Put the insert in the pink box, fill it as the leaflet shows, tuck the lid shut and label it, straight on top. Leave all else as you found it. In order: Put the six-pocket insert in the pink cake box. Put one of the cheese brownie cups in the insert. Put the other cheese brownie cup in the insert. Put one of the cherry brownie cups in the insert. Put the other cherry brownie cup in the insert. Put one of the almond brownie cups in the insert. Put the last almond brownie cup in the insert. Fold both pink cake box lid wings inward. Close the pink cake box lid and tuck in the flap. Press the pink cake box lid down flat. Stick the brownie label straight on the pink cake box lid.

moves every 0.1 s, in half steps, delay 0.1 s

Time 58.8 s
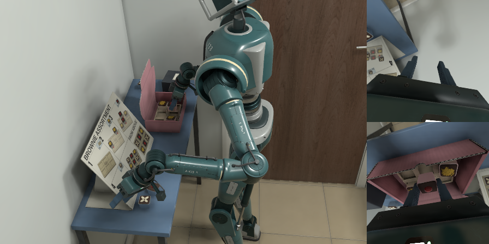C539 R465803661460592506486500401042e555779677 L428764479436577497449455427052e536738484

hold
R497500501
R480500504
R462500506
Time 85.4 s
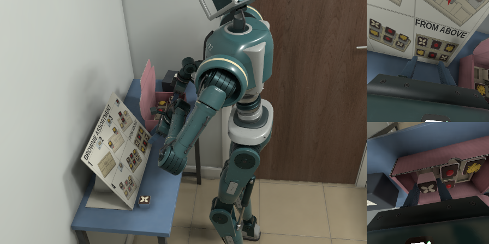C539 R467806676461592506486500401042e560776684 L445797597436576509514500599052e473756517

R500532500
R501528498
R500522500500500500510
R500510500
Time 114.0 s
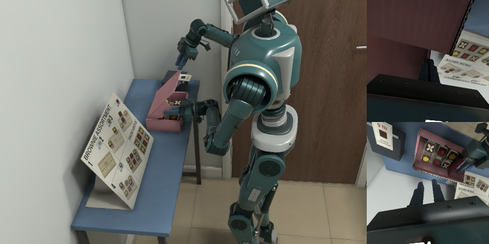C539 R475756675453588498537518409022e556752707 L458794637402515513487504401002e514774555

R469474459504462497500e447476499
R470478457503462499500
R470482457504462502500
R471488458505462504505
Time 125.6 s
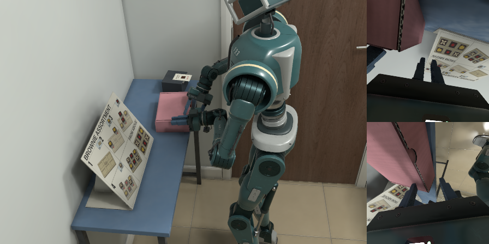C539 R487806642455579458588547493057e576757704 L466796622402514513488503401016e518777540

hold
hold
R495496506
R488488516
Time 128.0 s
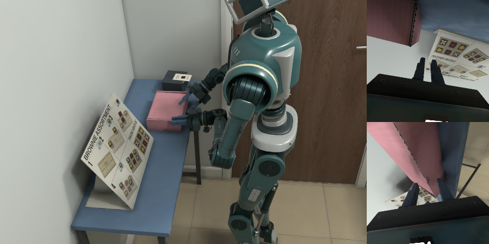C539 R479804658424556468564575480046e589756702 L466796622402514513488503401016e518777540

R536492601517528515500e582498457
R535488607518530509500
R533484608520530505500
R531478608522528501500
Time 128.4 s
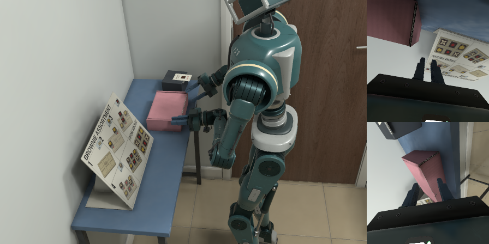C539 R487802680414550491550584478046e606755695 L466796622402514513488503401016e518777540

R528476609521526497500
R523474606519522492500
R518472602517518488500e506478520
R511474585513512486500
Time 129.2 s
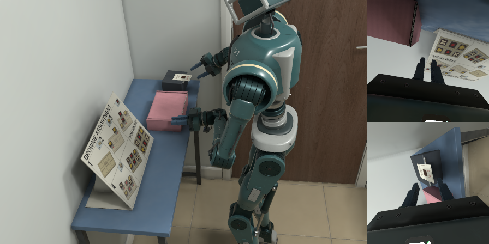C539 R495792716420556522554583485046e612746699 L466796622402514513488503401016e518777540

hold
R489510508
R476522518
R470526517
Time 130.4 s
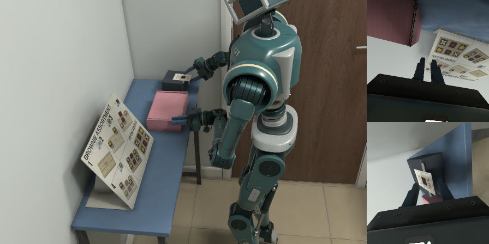C539 R485799720420556523554583485046e602751701 L466796622402514513488503401016e518777540

R500500500501500498492
R500500500501500498492
R500498500500500500492
R500500500500500500492
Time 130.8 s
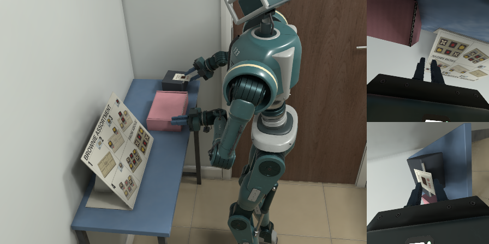C539 R485799720421557522555582486027e602751702 L466796622402514513488503401016e518777540

R500500500500500500492
R497498501500500500492
R496498500499500502492
R498502499500500500494
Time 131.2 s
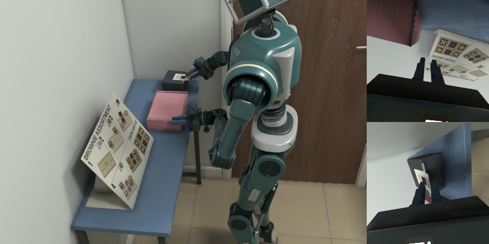C539 R486799720421557522555582485014e602751702 L466796622402514513488503401016e518777540

R500502500500500500496
R500500500500500500497
hold
R504508500
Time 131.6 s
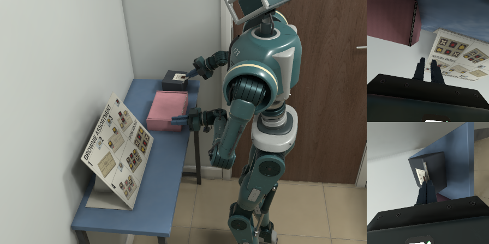C539 R485798720420556522554583485001e602751702 L466796622402514513488503401016e518777540

hold
hold
hold
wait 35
R507490499 L491496496503498493493
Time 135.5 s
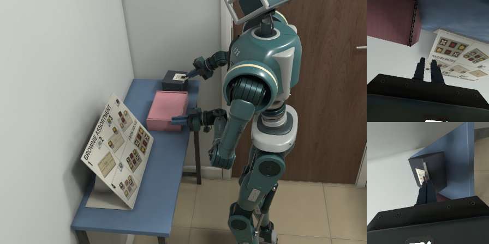C539 R485798720420555522553583485001e602751701 L466796622402514513488503401016e518777540

R512472499 L481492493507496486500
R514454498 L476490491510494478496
R510448494 L474490490514494476500
R491460476500504500500 L475488492515492472497
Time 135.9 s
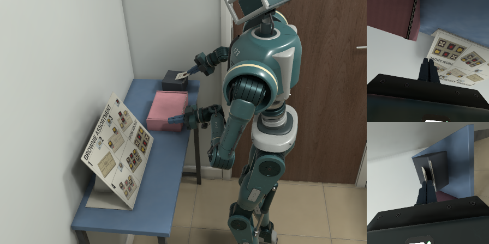C539 R487791720420556522554583485000e604747704 L462794620404526511492510401002e517777539

R472478456502510501500e478556463 L476488495516490470500
R459486436e463574452 L476488500517490468500
R452486424501502503500 L478488500517490468500
R453488418 L482488505519490469500
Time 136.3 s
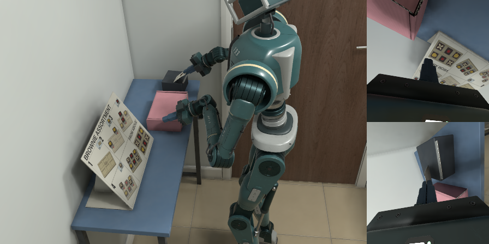C539 R481787709421556526554583484000e601755698 L457791619411545509502523403000e516777540

R455492417499496502500 L483488508519490469500
R457496413500492500500 L485490508518488471500e491494529
R458498411500490500500 L486490511518488471500
R463500410500490500500 L488490512519488469500
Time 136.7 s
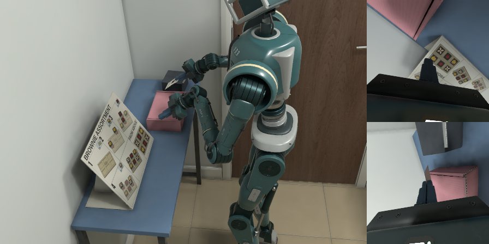C539 R471785690420556523554583486000e590766690 L454789621423563510517535408000e515776545

R468502409498490499500 L488488512517488468500
R472506409498488499500 L489488515516488470500
R476508411500486500500e470524457 L490490515518488471500
R484510426500488500500 L492490516518488471500
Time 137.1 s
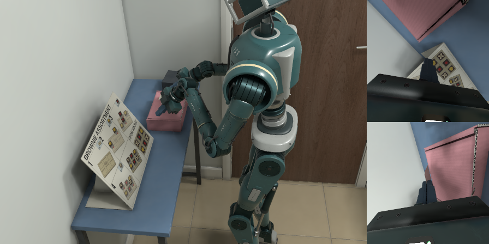C539 R465786673419557517555582489000e580772682 L452787624437576512532540414000e514774554

R494510448498490499500 L491490518519488469500e477484529
R499508473 L492490521519488469500e468480520
L492490521518488471500e475482524
L494490522518488471500
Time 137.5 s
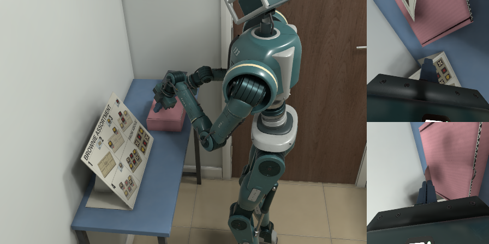C539 R462788661419557511556582493000e577775676 L450784628456588520551543425000e510771560

L496490522518486471500
L495490524518486471500e478480523
L497490525518488471500e470478512
L497492525518488471500e468478507
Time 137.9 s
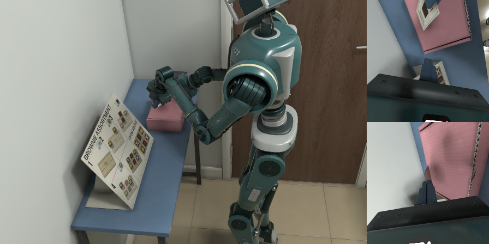C539 R462788661418557511556582493000e577775676 L449782634474592529567539437000e507767567

R500500500 L498492528519488469500e465478503
L498492528518488471500e463478498
L500492529518486471500e468480498
L501494531518486471500e476482504
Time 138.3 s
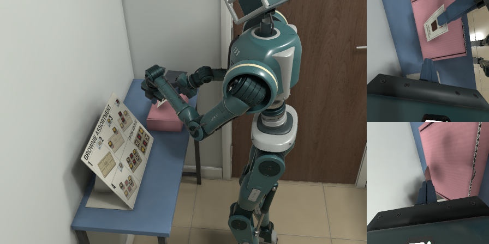C539 R462788661419557511556582493000e577775676 L449780640491591540580530448000e500762567

L500496533519488469500e480484504
L503498535519488469500e489486510
L503500535518488471500e497488516
L508504539518488471500e495488511
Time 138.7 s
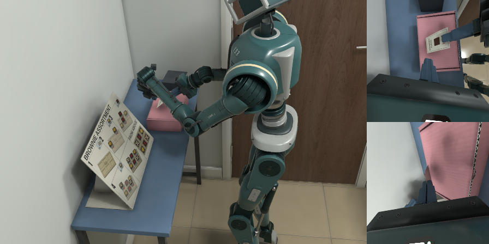C539 R462788661418557511556582493000e577775676 L449779647508585552590516460000e495759569

L507508541518488471500e494490508
L506514534516490476500
L507514528512494484500
L506508516506496492500
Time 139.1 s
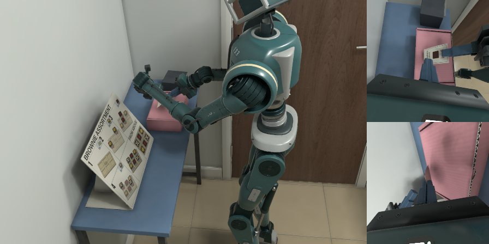C539 R462788661419557511556582493000e577775676 L450781654518577562595503468000e495757572

L502504505
hold
hold
hold
R503516512500502500500
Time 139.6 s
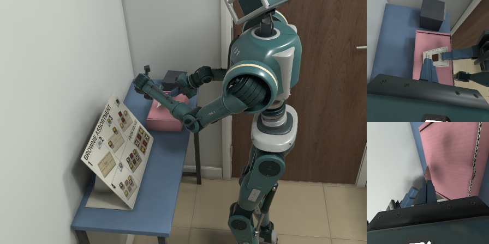C539 R462788661418557511556582493000e577775676 L451782656520574564595500469000e495757573

R507530523 L501504503
R511534519500502500500 L508524517500502500500e493496497
R514534509 L511546532500504500500e493490506
R513532502 L511558538e498486519
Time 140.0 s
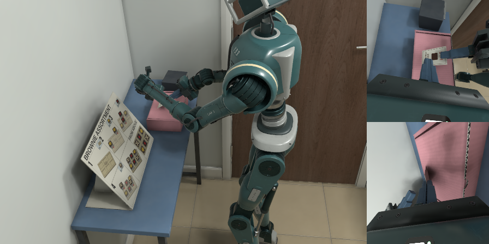C539 R464794664419557512556582492000e580774677 L452786659521574564595500468000e495756573

R511528501 L514558544500502500500e497482525
R510526498 L512554539500502500500e493478523
R510524498 L507548528502502501500e494478522
R505514498 L504540515e499484517
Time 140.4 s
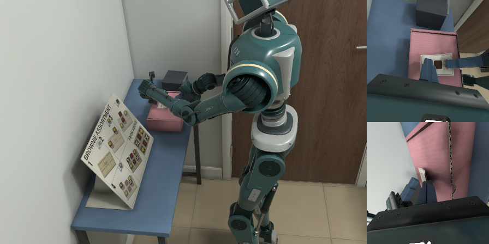C539 R466800665419557512556582492000e584774676 L455798667522574563594500467000e494752577

L502532505e499492511
L500518500e499498506
L500518500e500500504
R501502498
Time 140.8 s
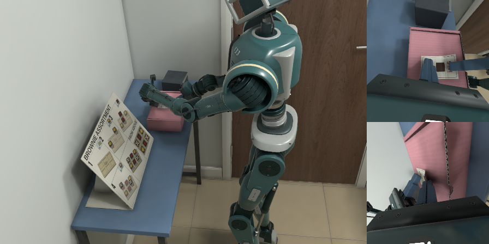C539 R467801665418556512556583492000e585774676 L455801669522573564594501466000e493749579

hold
R501500498500500500509
R503498499
R503494499500500500513
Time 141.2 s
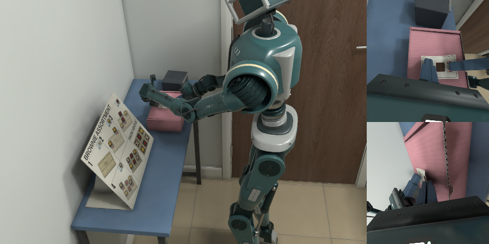C539 R467801664418556513556583492006e585774675 L455801669522573564594501466000e493750579

R500492500
R499494502
hold
R501496503501500498504
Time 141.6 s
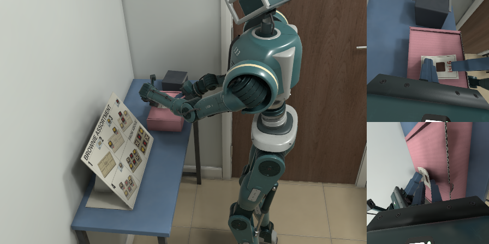C539 R468800664418556513556583492015e585774675 L455801669522573564594501466000e493750579

R521482499
R539468496
R531478499
R509492500
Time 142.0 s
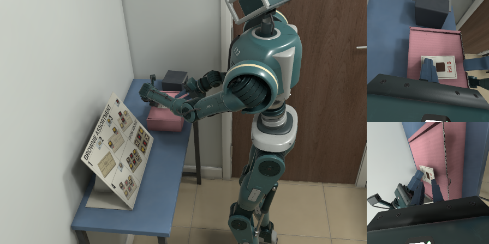C539 R472796663419557513556582492019e589773677 L455801669522573564594501466000e493750579

hold
R497502501
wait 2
R496504503
hold
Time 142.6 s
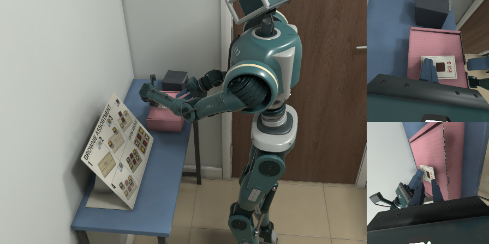C539 R474795663419557513556582492019e590772677 L455801669522573564594501466000e493750579

R498504504
hold
hold
hold
R508482515498500499507 L503500499
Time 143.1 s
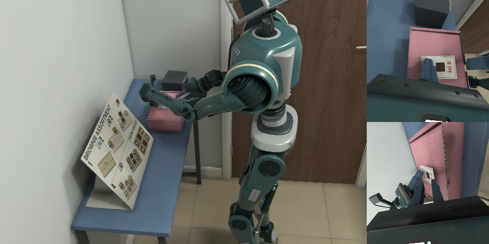C539 R473795664419557513556582492019e590772677 L455801669522573564594501466000e493750579

R519462529498500499516 L507488499
R529448538 L526484497
R533440542500500500515 L543492494
R536436546 L534510494
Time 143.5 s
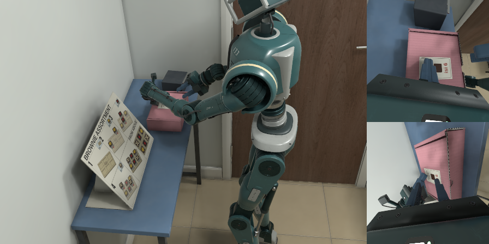C539 R477788669419557512556582492035e593769683 L457799669522574564594501467000e495753578

R532440544500500500506 L516520499
R526452534 L504516500
R519466525e520472523 L503504499
R511482514e511488510 L503494499
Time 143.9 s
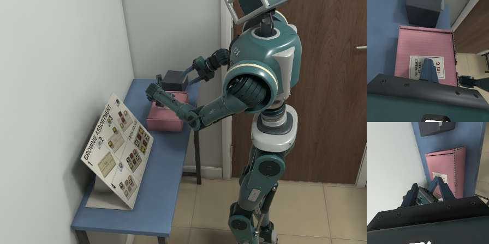C539 R484776677419557512556582492050e599759695 L462802668522574564594501467000e499757576

L505486498
L524484496
L543494494
R500500500 L536510495
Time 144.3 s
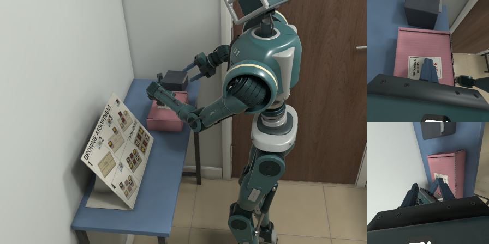C539 R486773679419557512556582491050e600757696 L464799667522574564594501467000e500759574

L517522497
L504518500
hold
hold
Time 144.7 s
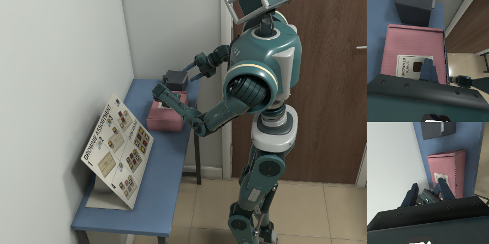C539 R486773679419557512556582492050e600757696 L469802666522574564594501467000e504763572

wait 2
R500500500
R501498498
hold
R500500500
hold
